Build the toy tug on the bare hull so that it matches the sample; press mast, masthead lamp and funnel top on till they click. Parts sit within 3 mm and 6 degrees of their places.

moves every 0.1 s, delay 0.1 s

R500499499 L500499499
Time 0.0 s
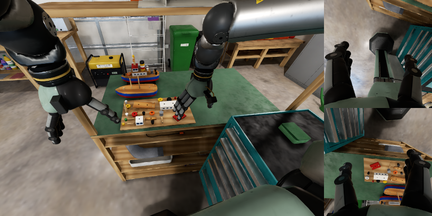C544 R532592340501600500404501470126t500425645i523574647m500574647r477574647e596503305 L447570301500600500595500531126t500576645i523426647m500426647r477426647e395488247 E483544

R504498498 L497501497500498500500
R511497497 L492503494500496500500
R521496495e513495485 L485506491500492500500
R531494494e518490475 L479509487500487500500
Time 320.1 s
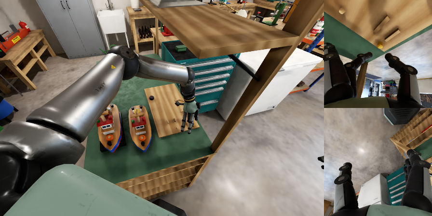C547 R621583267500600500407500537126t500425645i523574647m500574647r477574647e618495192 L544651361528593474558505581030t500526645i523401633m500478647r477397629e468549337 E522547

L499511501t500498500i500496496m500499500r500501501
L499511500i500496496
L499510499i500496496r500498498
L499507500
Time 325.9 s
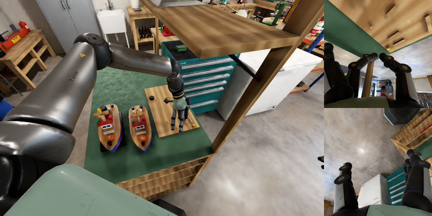C547 R621583267500600500407500537126t500425645i523574647m500574647r477574647e618495192 L530641358529593476554505584010t500515644i523400631m500488646r477400631e448541340 E522547

L518509502500515500500i500498499r500496497
L518510502500515500500t500503500m500498500r500498498
L519511502500515500500
L516512502501513500500
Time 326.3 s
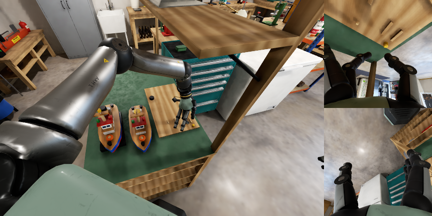C547 R621583267500600500407500537126t500425645i523574647m500574647r477574647e618495192 L538646359523592470571505570030t500525645i523397629m500477647r477397629e464543338 E522547

L512510501501510499500
L507507500500506499500
L503505500500503500500
L500503500
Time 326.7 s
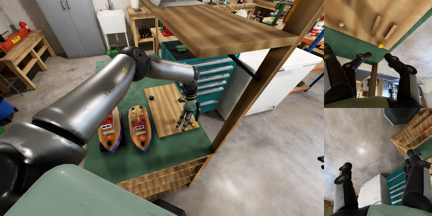C547 R621583267500600500407500537126t500425645i523574647m500574647r477574647e617495192 L543650360519592467580505560030t500525645i523397629m500477647r477397629e476548335 E522547

hold
hold
L499502499
L500505499
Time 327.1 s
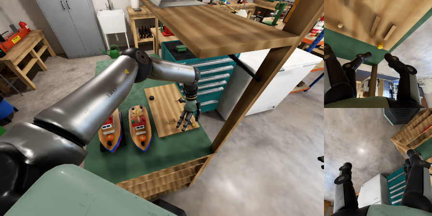C547 R621583267500600500407500537126t500425645i523574647m500574647r477574647e618495192 L544651360519593467580505560030t500525645i523397629m500477647r477397629e478549334 E522547

L500509499
L500511499
L499511499
L498510499e505514498
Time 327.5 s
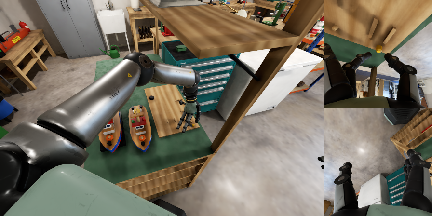C547 R621583267500600500407500537126t500425645i523574647m500574647r477574647e618495192 L544656360519592467580505560030t500525645i523397629m500477647r477397629e479552333 E522547

L498507499
L499504499501501499500
L499502499
L498501499500500500500
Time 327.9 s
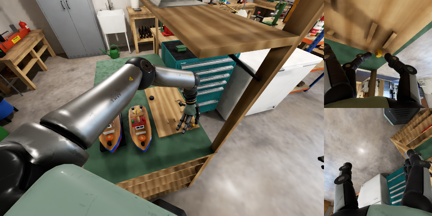C547 R621583267500600500407500537126t500425645i523574647m500574647r477574647e618495192 L544658360519593467581504559030t500525645i523397629m500477647r477397629e480555333 E522547

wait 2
Lt500499500m500502500
L498499499t500496500m500505500
Lm500505500
Lt500496500m500505500
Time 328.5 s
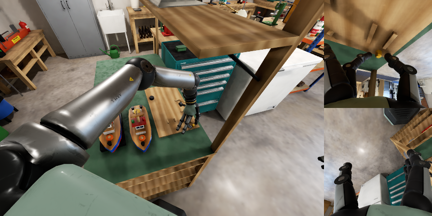C547 R621583267500600500407500537126t500425645i523574647m500574647r477574647e617495192 L544658360519593467580505559028t500524645i523397629m500479647r477397629e480555333 E522547

Lt500496500m500505500
Lt500496501m500505500
Lt500496501m500505500
Lt500496500m500505500
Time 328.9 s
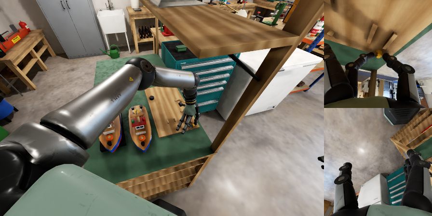C547 R621583267500600500407500537126t500425645i523574647m500574647r477574647e618495192 L544658360519593467580505559017t500519645i523397629m500485647r477397629e480555333 E522547

L498499499t500494500m500505500
Lt500496498m500506497r500501501
Lt500489496i500503502m500517492r500505504
Lt500487494i500507506m500521489r500506505
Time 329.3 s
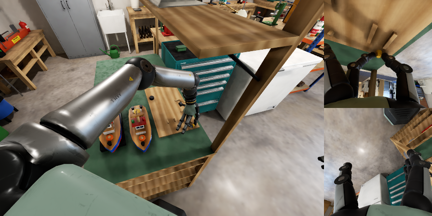C547 R621583267500600500407500537126t500425645i523574647m500574647r477574647e618495192 L544658360519593467580505559012t500517645i523397629m500487647r477397629e480555333 E522547

Lt500492497m500513495r500506505
Li500506505m500512495r500506505
Li500506505r500506505
Li500507505r500507505
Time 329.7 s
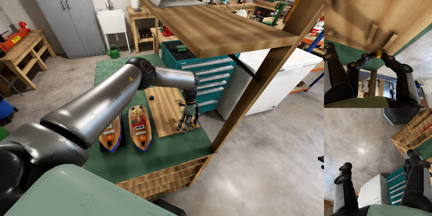C547 R621583267500600500407500537126t500425645i523574647m500574647r477574647e618495192 L544658360519593467580505559011t500516645i523404635m500488646r477404635e480555333 E522547

Li500506504r500507504
hold
Li500504503r500505503
Li500504502r500507504
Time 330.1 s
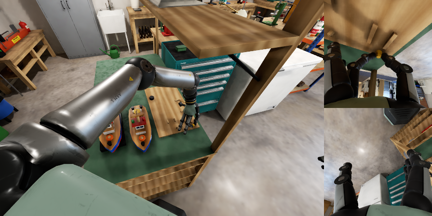C547 R621583267500600500407500537126t500425645i523574647m500574647r477574647e618495192 L544658360519593467580505559011t500516645i523411640m500488646r477413640e480555333 E522547

hold
Li500501500
L498498499i500503501r500503501
L495491498i500504502
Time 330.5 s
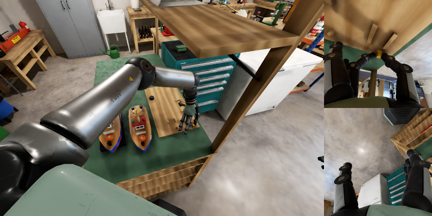C547 R621583267500600500407500537126t500425645i523574647m500574647r477574647e617495192 L544658360519593467580505559011t500516645i523415642m500488646r477419644e480555333 E522547

L490482498500499500500i500505502r500502501
L478474496500496500500i500505502r500502501
L465469494500495500500
L457466493500494500500t500491497m500514494
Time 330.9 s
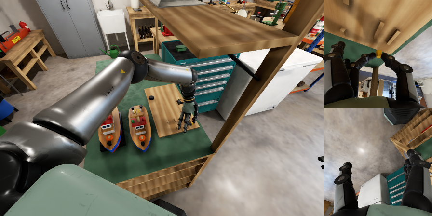C547 R621583267500600500407500537126t500425645i523574647m500574647r477574647e617495192 L539652359520593468579505562011t500516645i523420644m500488646r477421645e471549336 E522547

L456467493500494500500t500489495m500517492
L456467493500494500500t500488495m500520491
L456468492499494500500t500486494m500522489
L456468492499494500500t500488495m500520491
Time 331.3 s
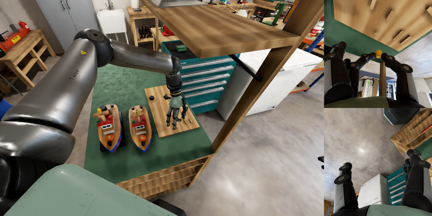C547 R621583267500600500407500537126t500425645i523574647m500574647r477574647e618495192 L519635356523593471572504570010t500516645i523422645m500488646r477422645e440535339 E522547

L455469492499494501500t500486494m500522489
L454470493499493501500t500484493m500525487
L454470493499493500500t500483492m500527485
L453470492499494500500e455486480
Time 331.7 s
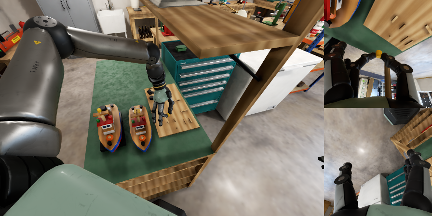C547 R621583267500600500407500537126t500425645i523574647m500574647r477574647e618495192 L502624353526593473565504576010t500516645i523422645m500488646r477422645e423530335 E522547

L453470492499494501500
L453472492500493501500
L453475492500493501500
L458481492499494501500
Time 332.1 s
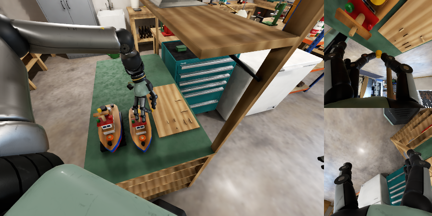C547 R621583267500600500407500537126t500425645i523574647m500574647r477574647e618495193 L482611350529593476557504582010t500515644i523422645m500488646r477422645e402526324 E522547

L466488494499495501500
L478497496
L489502498500499500500
L497502499t500488495i500501501m500520490r500501500
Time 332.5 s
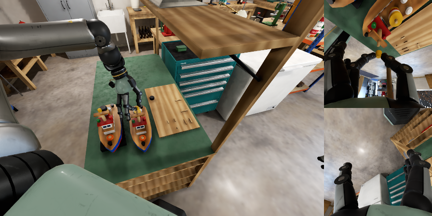C547 R622583267500600500407500537126t500425645i523574647m500574647r477574647e619495193 L468606347530593477551505586010t500515644i523422645m500488646r477422645e390528316 E522547

Lt500493498i500502501m500512495
L500500499500500501500i500501501
hold
Lt500492497
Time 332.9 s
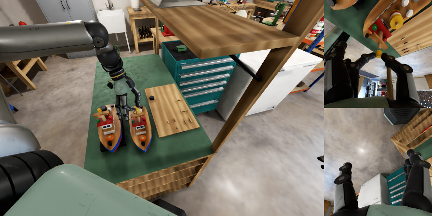C547 R622583267500600500407500537126t500425645i523574647m500574647r477574647e618495193 L467607347530593477550505586011t500516645i523423645m500488646r477423645e389529315 E522547

L500502499499500500500
L500504499
L500505499499500499500
L500505499
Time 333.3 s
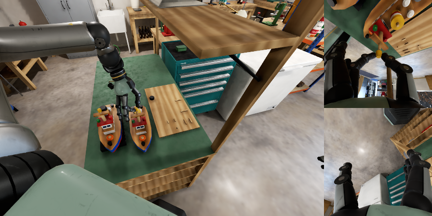C547 R622583267500600500407500537126t500425645i523574647m500574647r477574647e618495193 L467608347530593477550506586011t500516645i523423646m500488646r477423645e390529316 E522547

L500505499
L500504499
L499505499
L499505499
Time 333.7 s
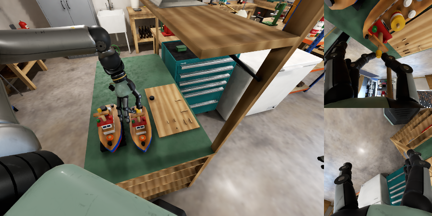C547 R622583267500600500407500537126t500425645i523574647m500574647r477574647e618495193 L467610347530592476551506586011t500516645i523423646m500488646r477423645e390530316 E522547

L500505499
L500505498
hold
Lt500491496i500500499m500514494r500499500
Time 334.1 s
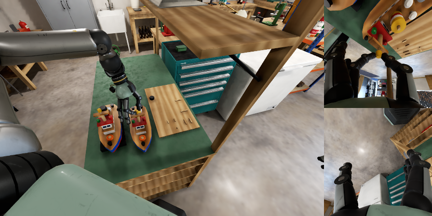C547 R622583267500600500407500537126t500425645i523574647m500574647r477574647e618495193 L467613347530592476551506586011t500516645i523423646m500488646r477423645e389531317 E522547

Lt500489496m500517493
Lt500487495m500519491
Lt500489496i500499500m500517493
Lt500496499m500507498
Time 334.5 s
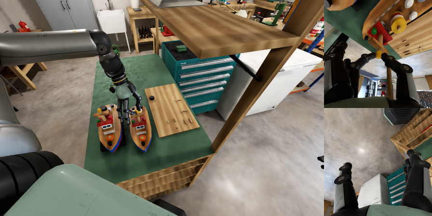C547 R622583267500600500407500537126t500425645i523574647m500574647r477574647e618495193 L467613347530592476550506586010t500516645i523423645m500488646r477422645e389531317 E522547

Lt500501500i500501501m500499500
hold
Lt500501500i500501500m500499500
Lt500501500m500499500
